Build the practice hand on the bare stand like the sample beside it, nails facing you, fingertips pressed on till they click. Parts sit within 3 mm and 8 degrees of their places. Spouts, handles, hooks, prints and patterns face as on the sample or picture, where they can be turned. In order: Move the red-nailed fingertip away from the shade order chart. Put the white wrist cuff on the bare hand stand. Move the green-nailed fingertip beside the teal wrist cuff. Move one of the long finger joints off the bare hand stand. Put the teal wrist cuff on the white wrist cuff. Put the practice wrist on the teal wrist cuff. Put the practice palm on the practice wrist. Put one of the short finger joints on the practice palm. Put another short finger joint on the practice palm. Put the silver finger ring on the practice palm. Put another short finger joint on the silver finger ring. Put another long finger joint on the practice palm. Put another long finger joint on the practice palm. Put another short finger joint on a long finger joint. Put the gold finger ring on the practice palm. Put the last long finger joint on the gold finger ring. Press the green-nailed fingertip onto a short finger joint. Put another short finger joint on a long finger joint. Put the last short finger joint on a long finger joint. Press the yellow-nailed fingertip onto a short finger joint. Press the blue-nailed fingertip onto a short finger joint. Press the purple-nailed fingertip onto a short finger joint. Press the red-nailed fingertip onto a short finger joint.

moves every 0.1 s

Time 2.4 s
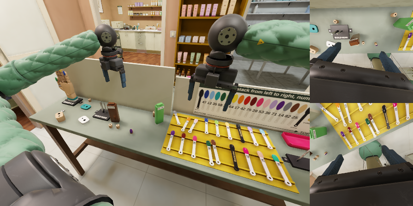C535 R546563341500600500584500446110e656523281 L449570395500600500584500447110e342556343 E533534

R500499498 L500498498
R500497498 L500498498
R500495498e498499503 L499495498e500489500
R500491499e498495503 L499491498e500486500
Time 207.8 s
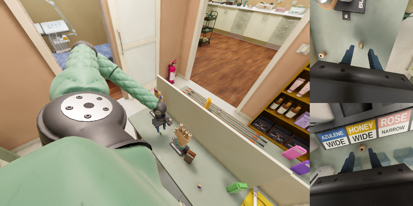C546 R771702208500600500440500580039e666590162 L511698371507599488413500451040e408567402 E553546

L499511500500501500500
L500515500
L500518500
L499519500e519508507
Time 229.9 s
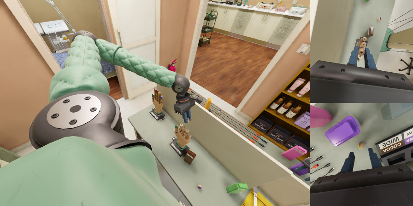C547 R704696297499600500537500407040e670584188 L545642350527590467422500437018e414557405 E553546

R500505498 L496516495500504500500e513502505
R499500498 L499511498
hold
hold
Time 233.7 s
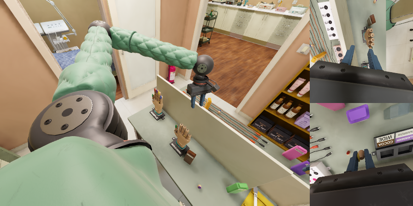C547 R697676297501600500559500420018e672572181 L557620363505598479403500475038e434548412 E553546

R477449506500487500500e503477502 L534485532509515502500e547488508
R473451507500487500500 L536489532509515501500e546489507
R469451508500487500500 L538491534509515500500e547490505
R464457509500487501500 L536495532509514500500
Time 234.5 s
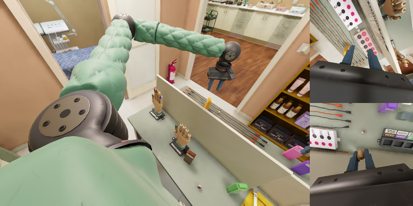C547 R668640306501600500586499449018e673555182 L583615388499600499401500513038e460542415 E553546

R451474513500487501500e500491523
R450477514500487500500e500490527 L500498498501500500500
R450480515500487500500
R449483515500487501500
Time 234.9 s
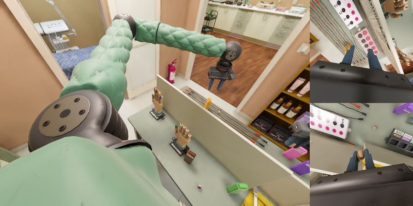C547 R647630312501600500594499467018e673550191 L584615388500600500401500514038e461542415 E553546

R450485515500487501500
R449487515500487500500
R447489515500487500500
R447490515500487500500e493498541 L499498498
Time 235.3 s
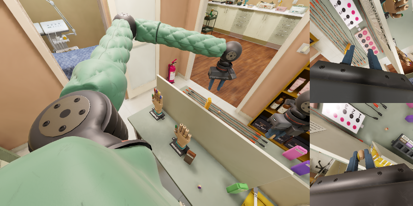C547 R628625318501600500599499483018e672548203 L584615388500600500401500514038e461542414 E553546

R446491515500487500500e492498542 Le509499500
R447493515500487501500e491500541
R447495515501487501500
R448496515501487500500
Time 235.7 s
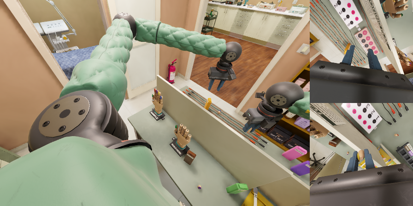C547 R603623326500600500600500505018e668547220 L584616388500600500401500514038e462541414 E553546

R446497516500487500500
R446498516500487500500
R446498515500487501500
R446498515500487501500e478503546
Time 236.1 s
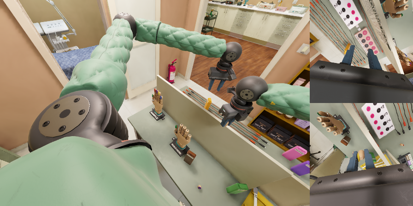C547 R580623333500600500597500524018e661548240 L584616388500600500401500514038e462541414 E553546

R447500515500487500500
R448505515501487500500
R449512514501487500500
R458524511500487500500
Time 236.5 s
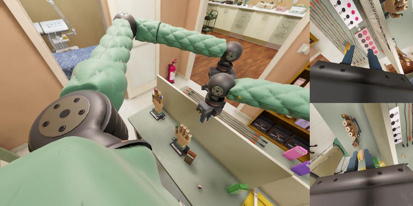C547 R557625340500600500590500543018e650549258 L585615387500600500401500514038e463541414 E553546

R466536509500487500500
R478543505501488501500
R489542502501490501500
R497533499501493500500
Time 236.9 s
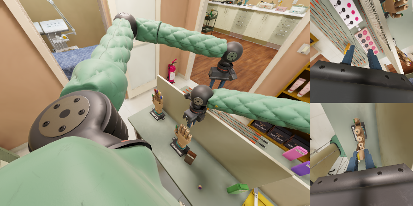C547 R548640343500600500582500557018e644560267 L585615387500600500401500514038e463541413 E553546

R499521498
R499509498500500500500
hold
hold
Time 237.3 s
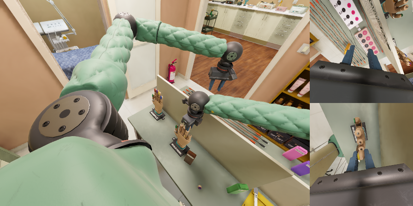C547 R547649344500600500580500560018e642563268 L585615387500600500401500514038e463541414 E553546

hold
R500502499
R501506499
R500508498
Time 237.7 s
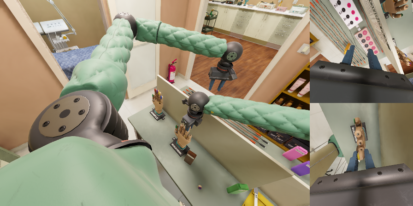C547 R547650344500600500580500560018e643564268 L585615387500600500401500514038e463541414 E553546

R500508498
R500507498
R500509498
R500511498500501500500
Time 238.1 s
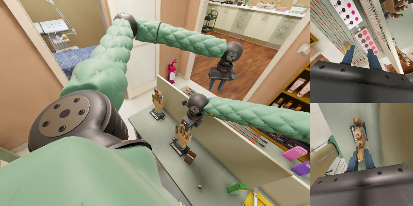C547 R547653344500600500580500560018e642566268 L585615387500600500401500514038e463541414 E553546

R500513498
R500513498
hold
hold
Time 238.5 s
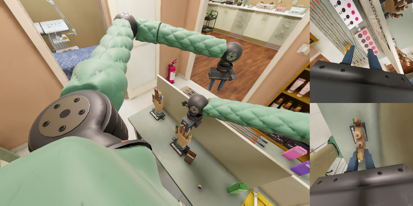C547 R547654345500600500580500560018e642566269 L585616388500600500401500514038e463541414 E553546

hold
R500505498
R500501498
R500498498
R500495498
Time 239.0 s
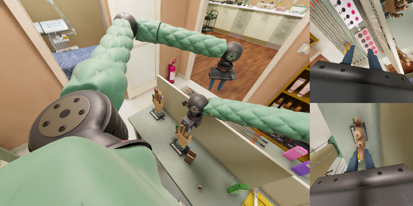C547 R547654344500600500580500560018e642566268 L585615388500600500401500514038e463541414 E553546

R499494498
hold
hold
hold
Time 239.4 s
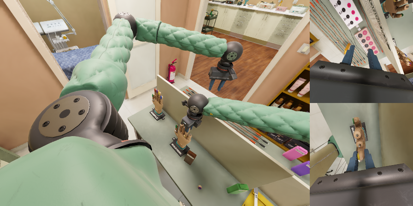C547 R547653344500600500580500560018e642565268 L585615387500600500401500514038e463541413 E553546

hold
R500500499500499500500
R500502499500498500500
hold
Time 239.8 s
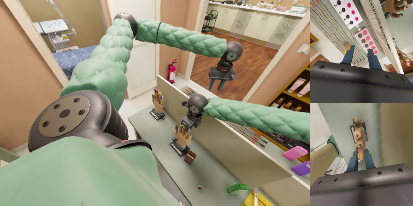C547 R547654344500600500579500561018e642566268 L585615387500600500401500514038e463541413 E553546

hold
R500498498500500500522 L505498501500493500500
L512499505500485500500
L520500510500477500500
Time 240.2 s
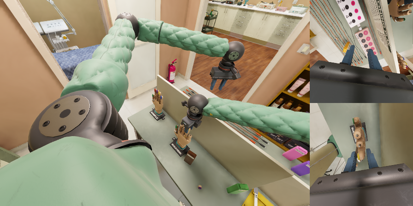C547 R547654344500600500579500561028e642566268 L588615389500600500400500503038e465541414 E553546

R500497499 L526500514500469500500e528500499
R500490499 L529501516500465500500
R500479498500501500500 L530502517501464500500
R500465497501507500500 L530504517501463500500
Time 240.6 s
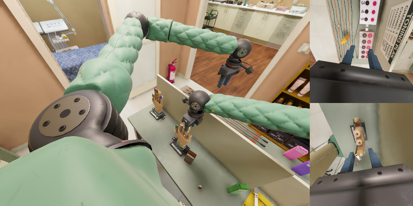C547 R547647344500600500580500559040e642563268 L601616397499600500414499449038e476540413 E553546

R500460494501514500500 L529506516501463499500e533504497
R502466486500520500500 L528508516501463499500
R505478476500525500500 L528510515501463500500
R508490465500530500500 L528513514500463500500
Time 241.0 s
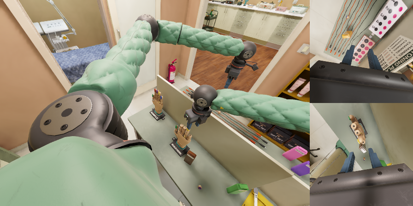C547 R549636337500600501595500531040e647557263 L614622405499600500454500411038e488543412 E553546

R511497457500533500500 L528514514500463499500e534512494
R513504453499536500500 L526517514501463499500e534511493
R512508453500537500500 L524518513501463500500e534513492
R511511453500537500500 L522522513500463500500e535515491
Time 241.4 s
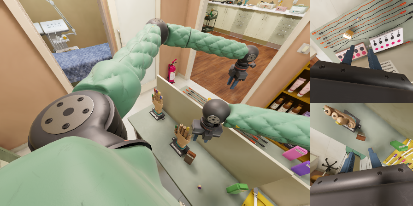C547 R554638318500600501598500478040e654560251 L624630412499600500508500400038e498546410 E553546

R511514454500537500500 L521523513500463499500
R510521456499538500500 L519526511501463499500
R510525458499538500500 L517527509501462500500
R509529462500537500500 L515529507500463500500
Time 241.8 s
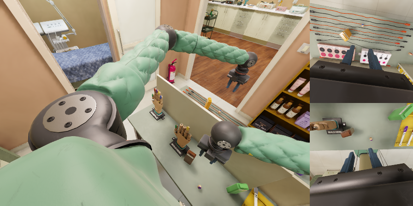C547 R558647300500600500571500429040e661570235 L633641417500600500560500420038e508551407 E553546

R508534466500537500500 L513530507500463500500e530521488
R507538471500537500500 L511531506501464500500e529519487
R506542475500537500500 L510531505501463499500e528524488
R504543481500536500500 L507534503501463499500e525527488
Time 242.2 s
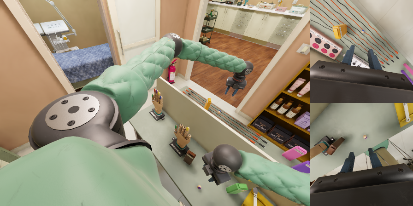C547 R561665289500600500523500403040e662587221 L637657420500600500593500463038e516559404 E553546

R502545485500537500500 L506534503501463500500e525526486
R502545490500537500500 L505531502500464500500e524526486
R501547492500536500500 L503534500500463500500e522527485
R501543495501533499500 L501534499501463500500e521528486
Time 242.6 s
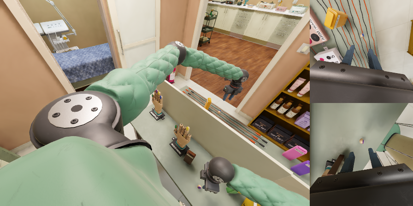C547 R562685285500600499469499405040e658608209 L639672422499600500598501518038e522568401 E553546

R500539496501530499500 L501533500501463499500e521528486
R499531497500520500500 L500536499500463500500e521529484
R500520500500509500500 L500533499500463500500e521527483
R500509500 L500532499501464500500e520528482
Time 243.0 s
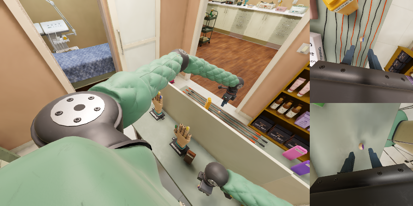C547 R562697285500600499447499415040e653619203 L639687422499600499575501567038e526576398 E553546

L500531499501467499500e519528483
R499499499501500500500 L499524498501479500500
L499517498500490500500
R500498498 L500508498
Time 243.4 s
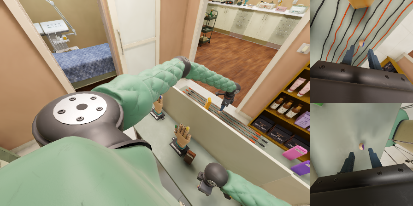C547 R562697285500600500446500416040e653619202 L640697422500600500554501584038e529583394 E553546

L499501499501499500500
hold
hold
L499502499500505500500
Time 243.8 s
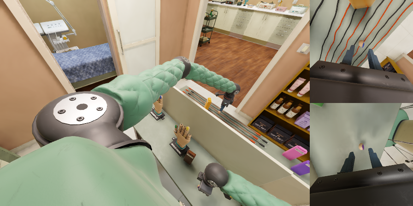C547 R562697285500600500447500416040e653619202 L640698422500600500554500584038e529583394 E553546

L498508499500508500500
L498514499500506500500
L499516499
L500518498
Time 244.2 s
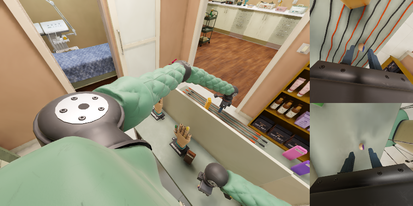C547 R562697285500600500447500416040e653619202 L639704422500600500560501580038e531588392 E553546

L500517498
L499515497e517519481
L499511499e516515482
L499505499
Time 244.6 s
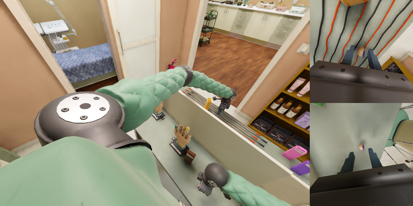C547 R562698285500600500447500416040e653619202 L639712422500600500560500580038e533592389 E553546

hold
hold
hold
L499497498500501500462
hold
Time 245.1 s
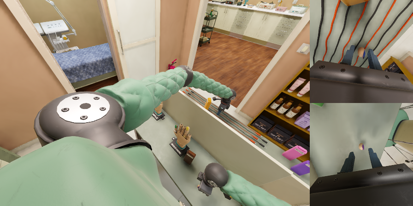C547 R562698285500600500447500416040e653619202 L639712422500600500560500580038e533593389 E553546

hold
hold
hold
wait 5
L499496499
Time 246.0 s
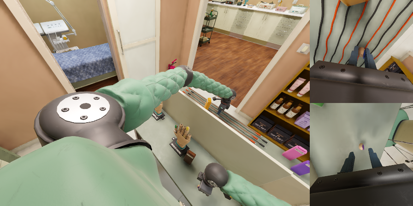C547 R562698285500600500447500416040e653619202 L639712422500600500561501579018e533593389 E553546

L500488499
L500478499501501500500
L499464498501510500500
L497453498500520500500e497479509
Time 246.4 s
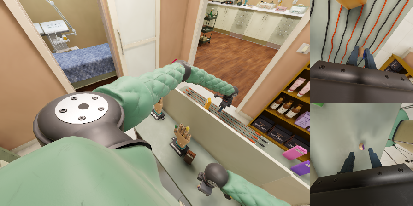C547 R562698285500600500447500416040e653619202 L639701422500600501568500573018e530587392 E553546

R499499499 L496445496499526500500e494474511
L495442495499528500500e492473510
L493441492500529500500e490474511
L491442490500529500500e489474510
